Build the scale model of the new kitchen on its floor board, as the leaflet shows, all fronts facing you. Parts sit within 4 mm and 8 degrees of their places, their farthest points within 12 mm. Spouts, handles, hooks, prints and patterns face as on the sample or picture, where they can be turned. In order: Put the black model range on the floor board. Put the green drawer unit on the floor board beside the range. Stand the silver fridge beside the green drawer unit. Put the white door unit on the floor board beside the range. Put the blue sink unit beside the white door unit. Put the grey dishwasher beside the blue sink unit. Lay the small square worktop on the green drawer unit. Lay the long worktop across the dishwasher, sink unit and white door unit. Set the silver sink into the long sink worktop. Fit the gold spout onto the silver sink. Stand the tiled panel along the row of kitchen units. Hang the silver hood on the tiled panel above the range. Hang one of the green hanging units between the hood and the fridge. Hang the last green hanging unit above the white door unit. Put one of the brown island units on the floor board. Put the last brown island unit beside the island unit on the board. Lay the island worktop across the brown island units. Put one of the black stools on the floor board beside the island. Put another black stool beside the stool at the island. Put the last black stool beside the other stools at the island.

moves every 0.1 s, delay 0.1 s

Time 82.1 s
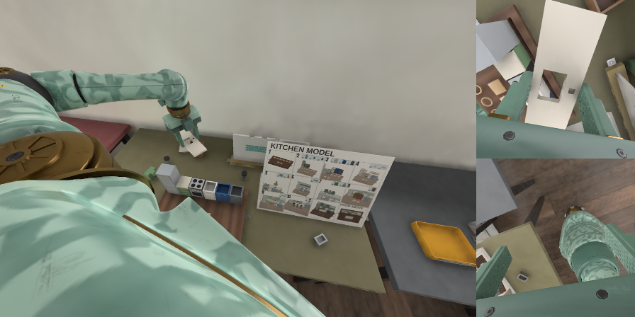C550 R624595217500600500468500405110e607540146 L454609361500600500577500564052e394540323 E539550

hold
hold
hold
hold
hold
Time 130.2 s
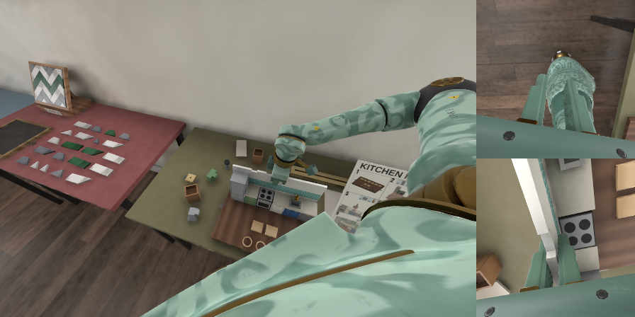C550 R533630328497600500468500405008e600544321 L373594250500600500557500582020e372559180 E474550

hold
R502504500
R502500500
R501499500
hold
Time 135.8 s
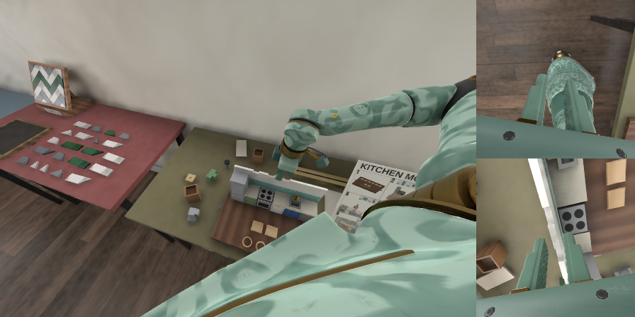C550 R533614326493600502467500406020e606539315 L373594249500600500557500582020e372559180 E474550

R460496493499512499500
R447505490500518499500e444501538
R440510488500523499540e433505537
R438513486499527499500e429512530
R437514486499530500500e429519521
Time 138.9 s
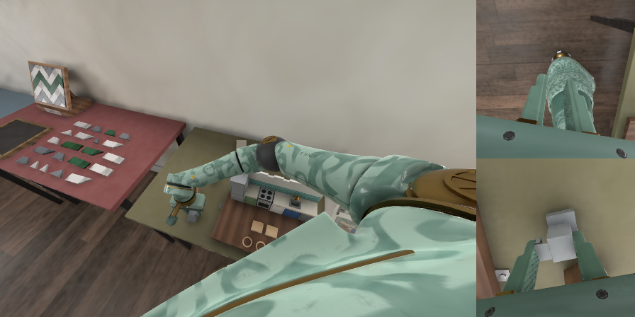C550 R455659310499600499401499511039e523578319 L373594249500600500557500582020e372559180 E474550

R513469494500493500500
R526461488499487500500
R540458484500481500500
R549460481500476499500
R555462482500471499500
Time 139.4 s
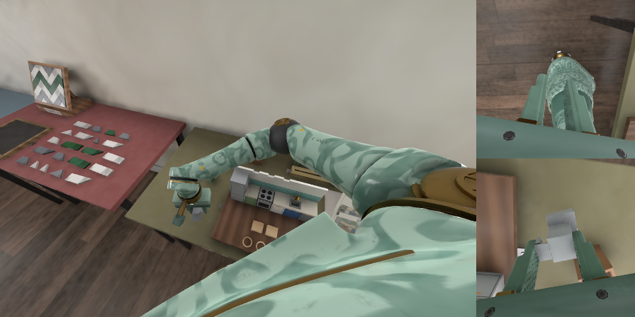C550 R470640304499600500401499484039e536566330 L373594249500600500557500582020e372559180 E474550

R557464487499469499500
R558466495499468499500
R560466504500467498500
R559468514500467499500
R556470523500469499500
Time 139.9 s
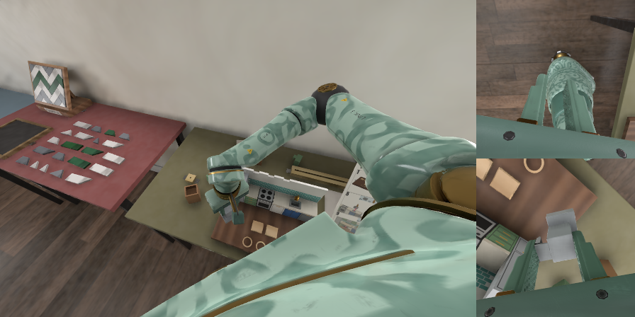C550 R497623302499600500422499437039e563547335 L373594249500600500557500582020e372559180 E474550

R552473533500471499500
R549477539500473499500
R543486539500477499500
R536496536500483499500
R523505525500489499500
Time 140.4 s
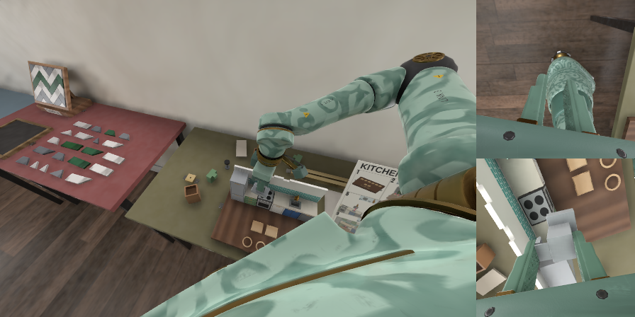C550 R522613320499600500460499408039e594536325 L373594249500600500557500582020e372559180 E474550

R512510514500493499500
R505509506
hold
R501500500
hold
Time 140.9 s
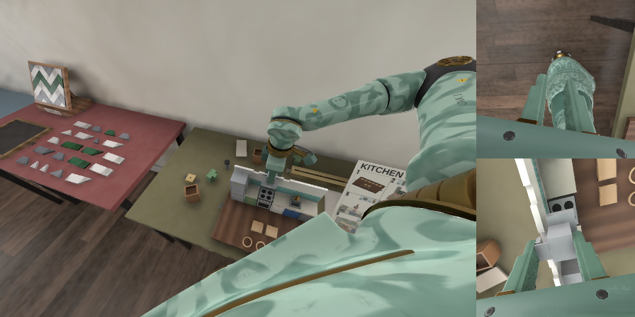C550 R527616325500600499468500405039e596537323 L373594249500600500557500582020e372559180 E474550

hold
R500502502
R501505504501501500500
R501507503
R501508501
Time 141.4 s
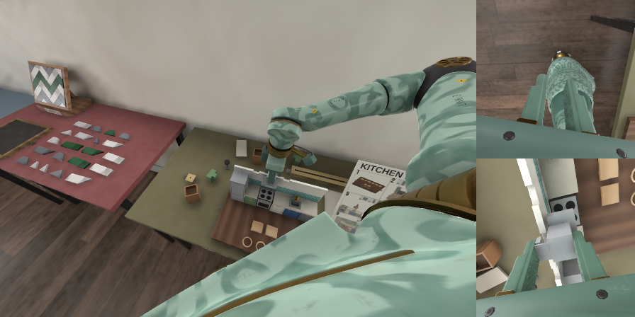C550 R528617326500600500467500406039e596537323 L373594249500600500557500582020e372559180 E474550

R501509500
R500509499
R500508499
R500508499
R500507500
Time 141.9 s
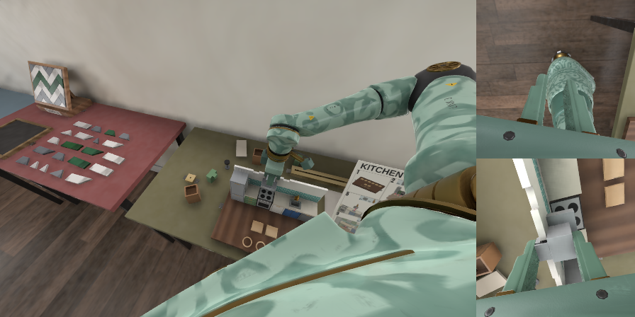C550 R528622326500600500467500406039e595540324 L373594249500600500557500582020e372559180 E474550

R500507500
hold
hold
R501501500500500500510
R501501500500500500509
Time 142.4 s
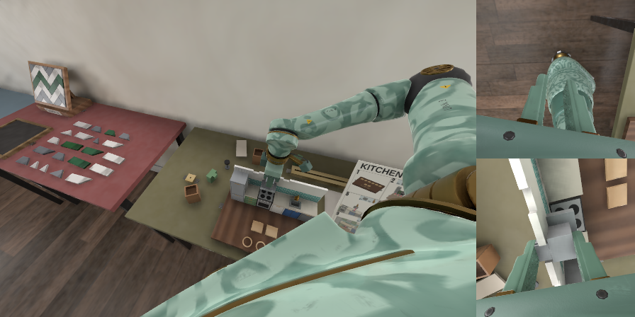C550 R528624326500600500467500406043e594540324 L373594249500600500557500582020e372559180 E474550

hold
R500499500
hold
hold
R500498499
R500491500
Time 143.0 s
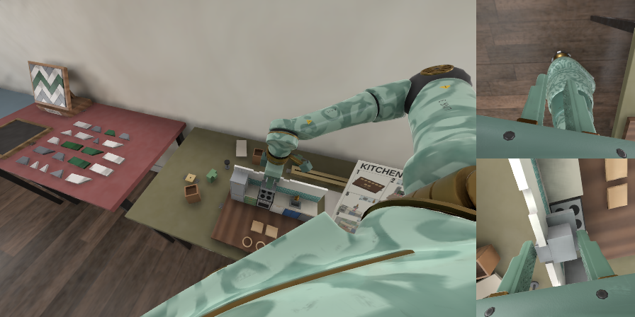C550 R528624326500600500467500406048e594540324 L373594249500600500557500582020e372559180 E474550

R498483501500501501500e501489499
R490477504500506501500e494488503
R479475510500512500500
R463479518500521500500
R450485524500529500512
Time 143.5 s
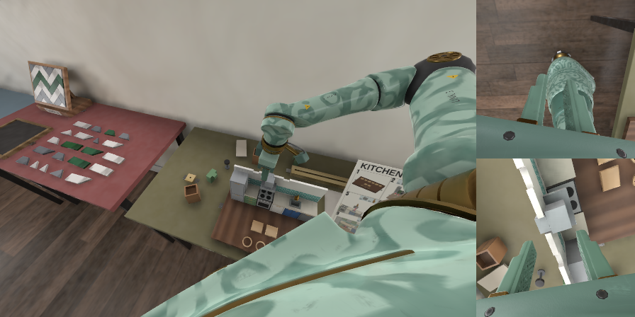C550 R519613331500600501451500413048e588535328 L373594249500600500557500582020e372558180 E474550

R443492527500536500500
R442497528500539500500
R442502528500542501500
R444509527500543501500
R448522525501544501500
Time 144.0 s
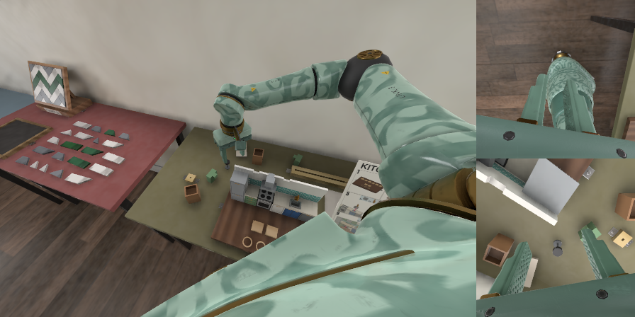C550 R486614347500600499403500475060e559540337 L373594249500600500557500582020e372558180 E474550

R453534523501543500500
R463546519501540500500
R473555515501538501500
R484558509502533501500
R492556505502527500500
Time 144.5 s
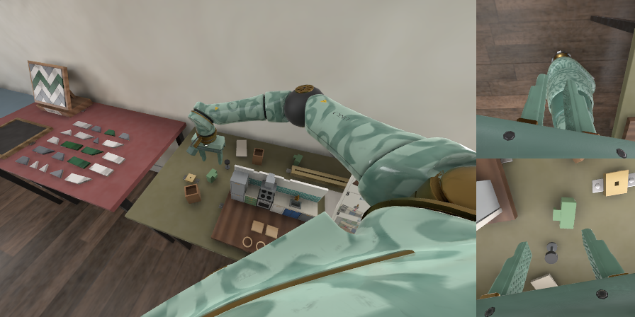C550 R470639354500600499409501542060e536558333 L373594249500600500557500582020e372558180 E474550

R497542503501517500500
R500527502501509501500
R501513501
R502504500501501500500
hold
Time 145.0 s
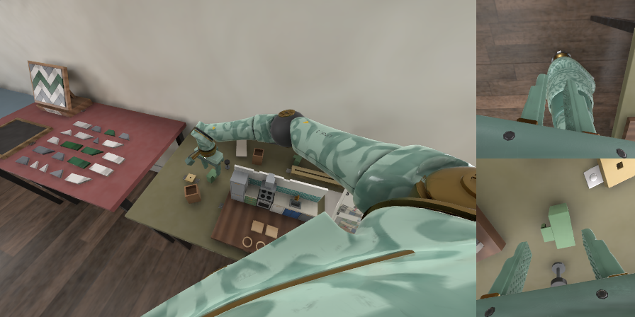C550 R469649355500600500415500553060e531567329 L373594249500600500557500582020e372558180 E474550

R501500500
R500501500
R499507500
R498514500500499501500
R499518500
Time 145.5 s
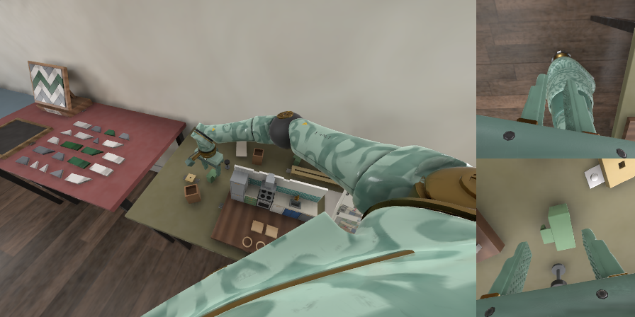C550 R469653355499600500415499552060e530568328 L373594249500600500557500582020e372558180 E474550

R500519500
R500516500500500500500
R500512499500500500472
hold
R501501500
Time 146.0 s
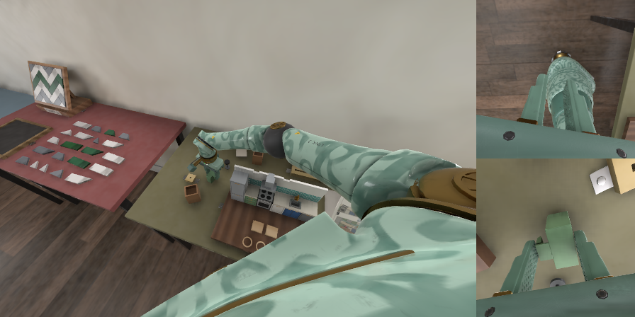C550 R469659355499600500415499552039e527573325 L373594249500600500557500582020e372558180 E474550

hold
R501499500
R500492500500499500492
R500481500500497500500
R501464500500490500500
R502448499500481500500
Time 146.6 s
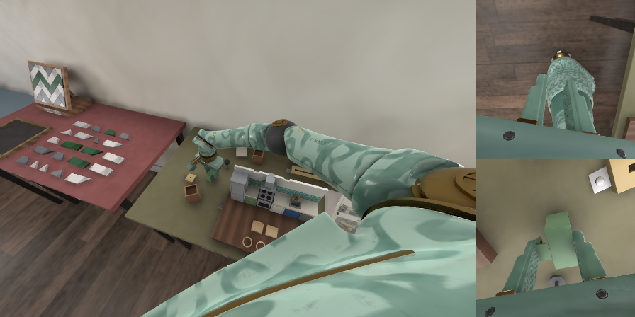C550 R469652355499600500411499547039e531568328 L373594249500600500557500582020e372558180 E474550

R504438497499472500500
R508435495499466499500
R513434493499461499500
R518436490500458500500
R526442485500457500500
